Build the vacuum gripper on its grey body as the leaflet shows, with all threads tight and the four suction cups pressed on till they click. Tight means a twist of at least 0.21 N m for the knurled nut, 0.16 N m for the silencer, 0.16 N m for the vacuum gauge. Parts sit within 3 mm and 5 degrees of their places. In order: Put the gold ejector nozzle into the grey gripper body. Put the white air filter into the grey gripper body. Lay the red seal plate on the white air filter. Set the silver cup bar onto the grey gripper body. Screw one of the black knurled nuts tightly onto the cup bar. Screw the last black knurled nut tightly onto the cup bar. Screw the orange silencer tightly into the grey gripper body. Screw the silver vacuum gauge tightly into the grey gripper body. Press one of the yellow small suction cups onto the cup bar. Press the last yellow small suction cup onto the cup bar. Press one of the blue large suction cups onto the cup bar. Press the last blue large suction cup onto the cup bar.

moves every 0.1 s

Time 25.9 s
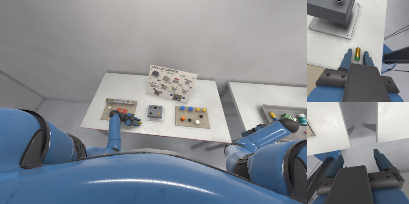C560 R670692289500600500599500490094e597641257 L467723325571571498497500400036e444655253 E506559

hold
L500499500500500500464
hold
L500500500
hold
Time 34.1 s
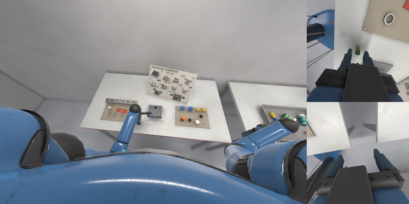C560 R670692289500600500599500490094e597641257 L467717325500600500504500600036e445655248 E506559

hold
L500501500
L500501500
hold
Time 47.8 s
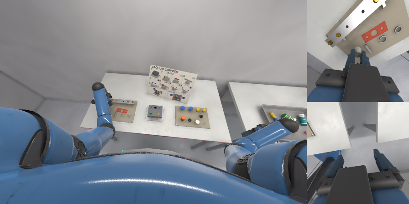C560 R670692289500600500599500490094e597641257 L406700359500600501557501418020e433647284 E506559

L553492498499506500500
L552494497500506500500
L551494497500505499500
L551493497500505499500
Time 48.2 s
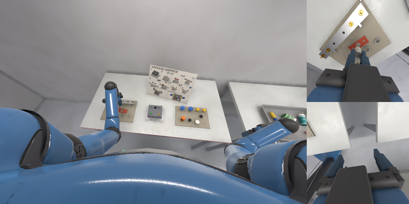C560 R670692289500600500599500490094e597641257 L429697358500600500549500413020e440650280 E506559

L552493497500506499500
L552493497500506499500
L551493498500505500500
L551493497499505500500
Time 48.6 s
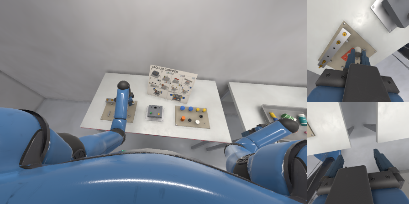C560 R670692289500600500599500490094e597641257 L452694357499600500542501409020e447650278 E506559

L551493497500506499500
L551493498500506499500
L551493498500505499500
L552493497500505499500
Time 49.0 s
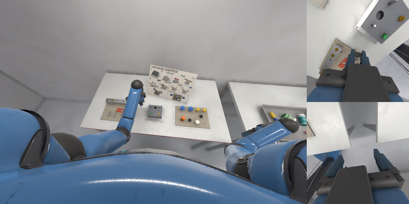C560 R670692289500600500599500490094e597641257 L474691356500600500534500406020e454649280 E506559

L552493497500506500500
L550497497500506500500
L547502498500505499500
L535513498500504499500
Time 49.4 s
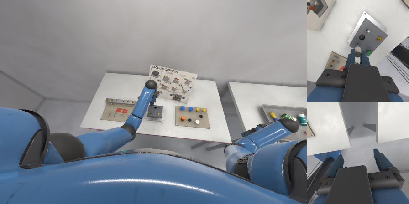C560 R670692289500600500599500490094e597641257 L494690355499600500527500404020e462647284 E506559

L521521499
L509519499
L502511500
L499506500
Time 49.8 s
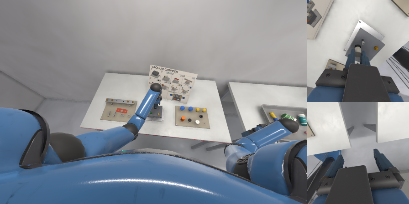C560 R670692289500600500599500490094e597641257 L502697354500600500524500403020e464646284 E506559

L499503500
hold
hold
hold
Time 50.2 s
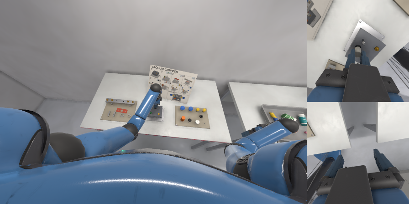C560 R670692289500600500599500490094e597641257 L502698354500600500525500403020e464646284 E506559

L499505500
L499510500
L499511500
L500508500
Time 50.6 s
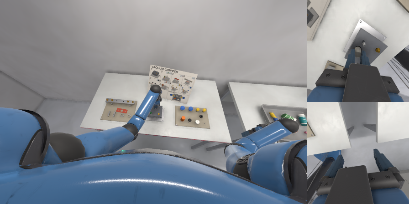C560 R670692289500600500599500490094e597641257 L502701354500600500524500403020e464646284 E506559

hold
hold
L500500500
hold
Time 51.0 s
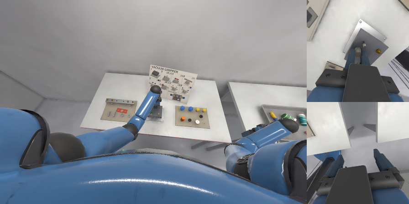C560 R670692289500600500599500490094e597641257 L502703354500600500525500403020e464646284 E506559

L500501500
L500505500
L500510500
L500510500
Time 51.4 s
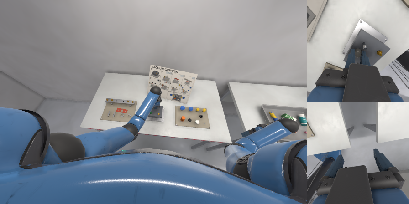C560 R670692289500600500599500490094e597641257 L502705354500600500525500403020e464646284 E506559

L499507500
L499504500
hold
hold
L500501500500500500538
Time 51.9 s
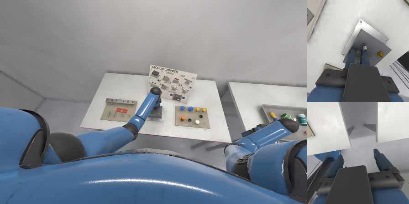C560 R670692289500600500599500490094e597641257 L502707355500600500525500403020e464646284 E506559

hold
hold
hold
hold
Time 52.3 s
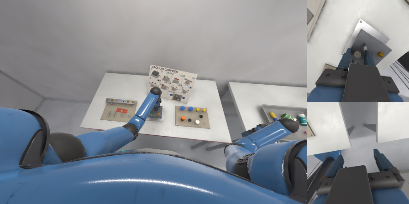C560 R670692289500600500599500490094e597641257 L502707354500600500525500403050e464646284 E506559

hold
hold
hold
L499493499
L499482500
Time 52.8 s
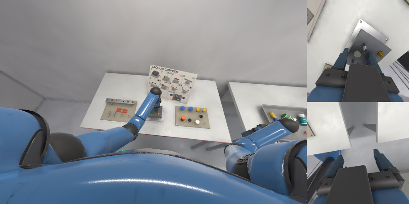C560 R670692289500600500599500490094e597641257 L502706354500600500524500403058e464646284 E506559

L492475500500502500500
L478473500500504500500
L462480499499506500500
L451491500499508500500
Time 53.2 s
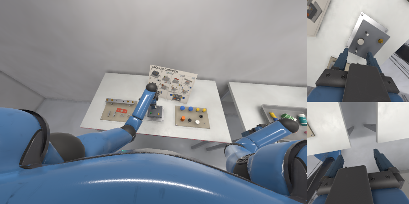C560 R670692289500600500599500490094e597641257 L493696354501600500519500402058e460648282 E506559

L445501500500508501500
L445506500500508501500
L446510499500509500500
L446512499500509500500
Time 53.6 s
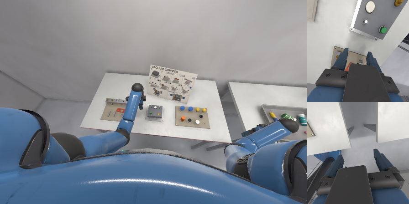C560 R670692289500600500599500490094e597641257 L469698354501600500506500400058e452651277 E506559

L447512499500508501500
L446513500500508501500
L446513500500509501500
L446513500500509501500
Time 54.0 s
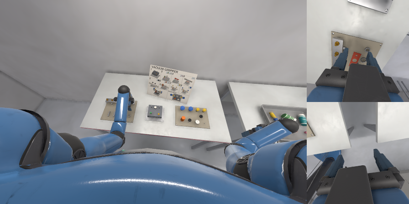C560 R670692289500600500599500490094e597641257 L448703354501600500495500400058e445652275 E506559

L451512500500508500500
L458510500501507500500
L468507500501505501500
L480504500500503501500
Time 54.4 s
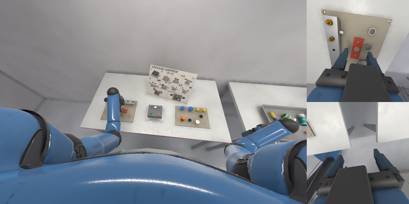C560 R670692289500600500599500490094e597641257 L427708354501600500482500402058e440651275 E506559

L490501500
L496501500
hold
hold
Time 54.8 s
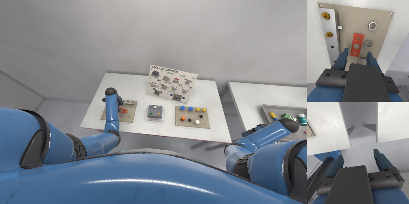C560 R670692289500600500599500490094e597641257 L424709354500600500481500402058e439651276 E506559

hold
hold
L497510501500501500492
L494521503
L492528504500501500500
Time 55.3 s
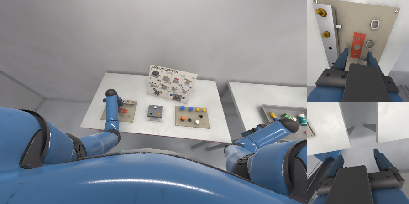C560 R670692289500600500599500490094e597641257 L422715355500600500480500402058e439651277 E506559

L492530504
L495523503501501501500
L498513501
L500506499
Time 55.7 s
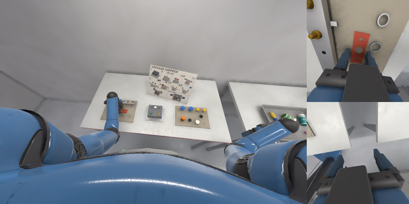C560 R670692289500600500599500490094e597641257 L420724356500600500479500402050e438650279 E506559

L500503499500500500500
hold
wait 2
L500500500500500500460
L500500500500500500460
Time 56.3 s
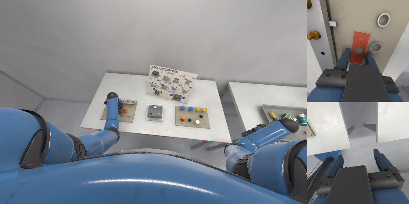C560 R670692289500600500599500490094e597641257 L420724356500600500479500402050e438650280 E506559

L500499500500500500460
L500500499500500500460
L500500500
hold
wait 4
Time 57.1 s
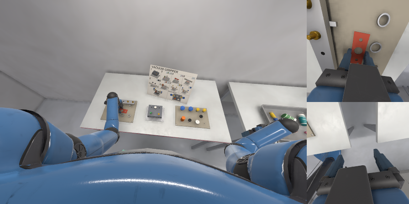C560 R670692289500600500599500490094e597641257 L420724356500600500479500402039e438650280 E506559

L500489500
L501477500
L503466499
L509460499
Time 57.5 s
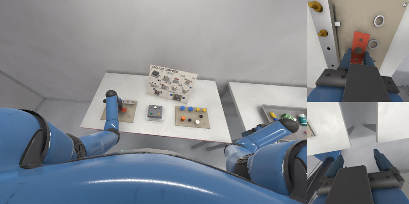C560 R670692289500600500599500490094e597641257 L421715356500600500479500402039e439650278 E506559

L525467500500499500500
L541478499499498500500
L549485499499498500500
L551487500500498499500
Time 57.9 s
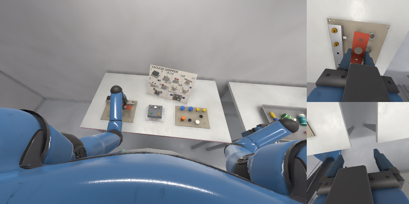C560 R670692289500600500599500490094e597641257 L436704356499600500481500402039e443651276 E506559

L552487500500498499500
L551488499500498499500
L551488499500498499500
L551488499500498499500
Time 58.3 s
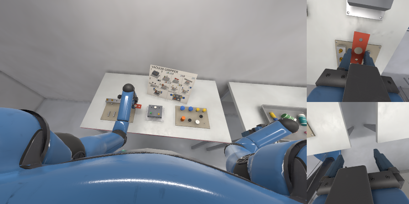C560 R670692289500600500599500490094e597641257 L459699355500600500484500401039e449651277 E506559

L551489500500498499500
L552492499499498500500
L552495499500498500500
L551498499500498499500
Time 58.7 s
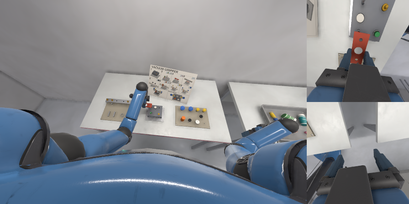C560 R670692289500600500599500490094e597641257 L481695355499600500488500401039e456649280 E506559

L544499500
L535500499500499499500
L523500499
L513501500
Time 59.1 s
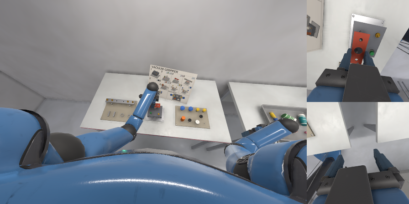C560 R670692289500600500599500490094e597641257 L497695354500600500489500401039e462647283 E506559

L506500500
L502500500
hold
hold
hold
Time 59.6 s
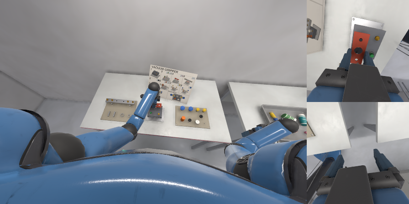C560 R670692289500600500599500490094e597641257 L499695355500600500489500401039e463646284 E506559

L500504500500499501500
L500508500
L500508500
L500507500
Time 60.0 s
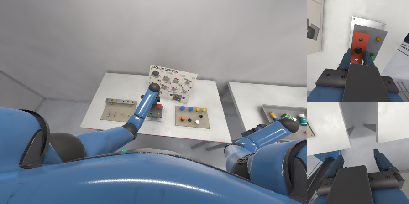C560 R670692289500600500599500490094e597641257 L499698355499600500490500400039e463646284 E506559

L500505499
L499504499
L499503500
hold
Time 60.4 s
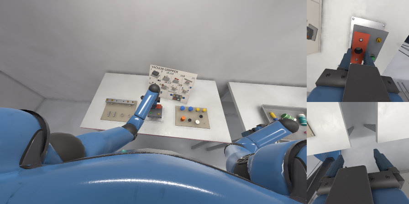C560 R670692289500600500599500490094e597641257 L499700355500600500490500400039e463646284 E506559

hold
hold
L500505500
L500511500
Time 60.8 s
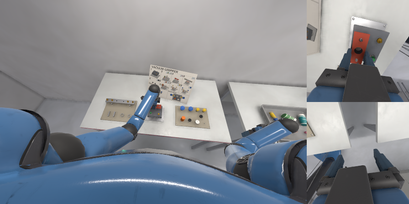C560 R670692289500600500599500490094e597641257 L499702355499600500490500400039e463646284 E506559

L500513500
L499514500
L499516500
L499509501
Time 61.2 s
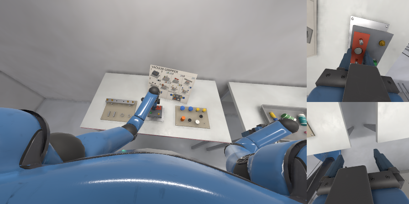C560 R670692289500600500599500490094e597641257 L499706355500600500490500400039e463647284 E506559

hold
hold
hold
L499499500500500500519
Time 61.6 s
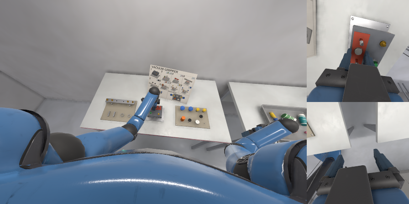C560 R670692289500600500599500490094e597641257 L499707355500600500490500401039e463647284 E506559

hold
hold
hold
hold
hold
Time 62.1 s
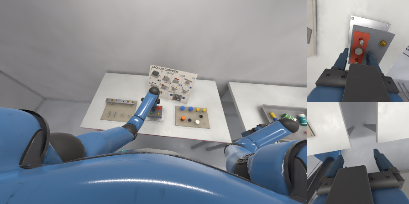C560 R670692289500600500599500490094e597641257 L499707355500600500490500401058e463646284 E506559

hold
hold
L501494500
L501484500
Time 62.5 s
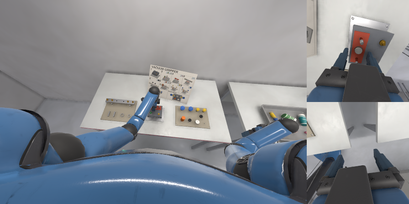C560 R670692289500600500599500490094e597641257 L499705355499600500490500401058e463646284 E506559

L493476501
L480472504
L467478508500501500500
L456491511
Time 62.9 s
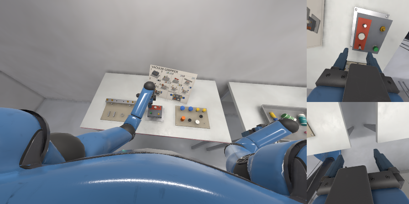C560 R670692289500600500599500490094e597641257 L489696358500600500489500401058e460647284 E506559

L450501513500501500500
L449506513500501500500
L449509513500501500500
L449510512
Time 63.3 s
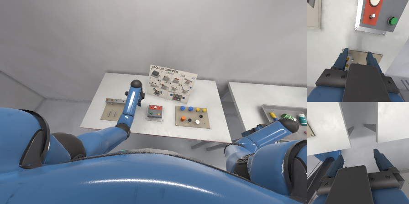C560 R670692289500600500599500490094e597641257 L466699363500600500488500401058e453648285 E506559

L450509512500501501500
L450510512500502501500
L450510513
L450509513
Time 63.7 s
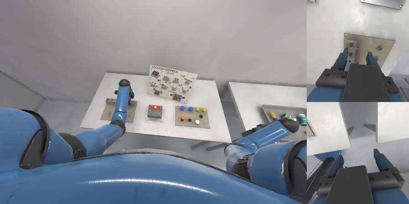C560 R670692289500600500599500490094e597641257 L444703369500600500486500401058e446646288 E506559

L450509513500501500500
L450510513
L455509511501501501500
L462507509501501501500
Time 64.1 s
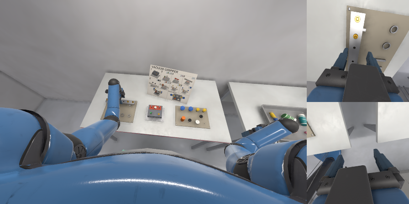C560 R670692289500600500599500490094e597641257 L424707374500600500484500401058e438642295 E506559

L471505507
L482503505
L491501502
L497500501
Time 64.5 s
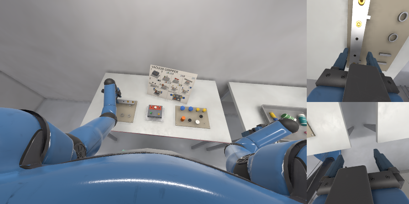C560 R670692289500600500599500490094e597641257 L416709376500600500484500401058e434640298 E506559

L499500500
hold
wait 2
L501508503500498500500
L503516505500496500500
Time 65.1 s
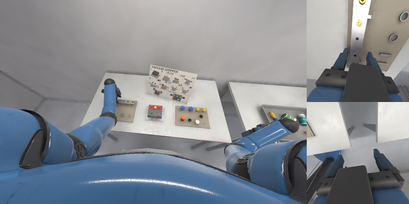C560 R670692289500600500599500490094e597641257 L416710376500600500485500401058e434639299 E506559

L503521504500496500500
L501521503
L500516501500499500500
L500510500
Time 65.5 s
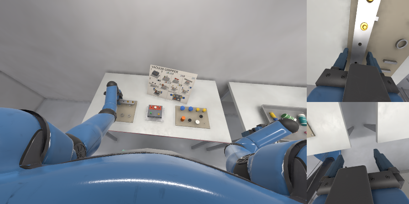C560 R670692289500600500599500490094e597641257 L417719378500600500489500401058e433636303 E506559

L500505500
L500502500
hold
L500500500
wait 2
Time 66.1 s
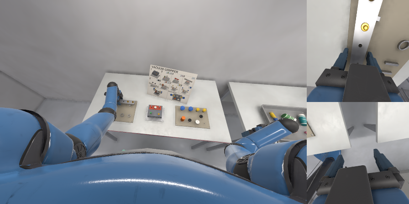C560 R670692289500600500599500490094e597641257 L417720378500600500489500401058e433636304 E506559

hold
L500500499500500500460
L500500499500500500460
L500500500500500500460
L500500500500500500460
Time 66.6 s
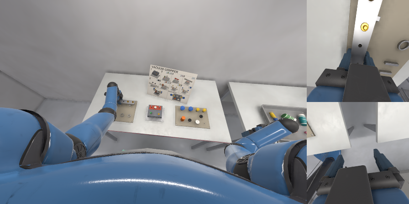C560 R670692289500600500599500490094e597641257 L417720378500600500489500401040e433636304 E506559

L500500500500500500490
L500500500500500500490
L500500500500500500490
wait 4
L500488500
L502476500
L510465498
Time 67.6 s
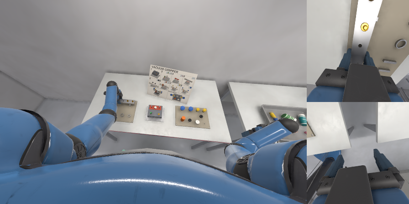C560 R670692289500600500599500490094e597641257 L418716377500600500489500401040e434637301 E506559

L521460494
L535467490
L547476487
L552482485
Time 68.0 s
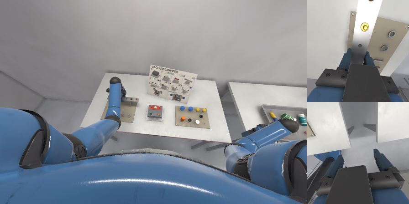C560 R670692289500600500599500490094e597641257 L432703374500600500489500401040e440643294 E506559

L552482486500500499500
L551483486
L551485486
L553490486
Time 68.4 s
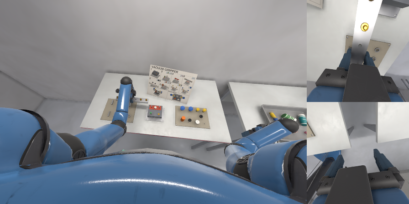C560 R670692289500600500599500490094e597641257 L454696367500600500490500401040e448646288 E506559

L554494485
L554497485
L554498486
L554498486
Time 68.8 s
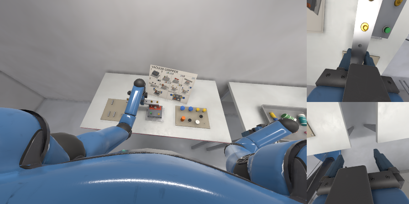C560 R670692289500600500599500490094e597641257 L478695361500600500490500401040e456647285 E506559

L552498486
L546498487
L538498490
L525499493
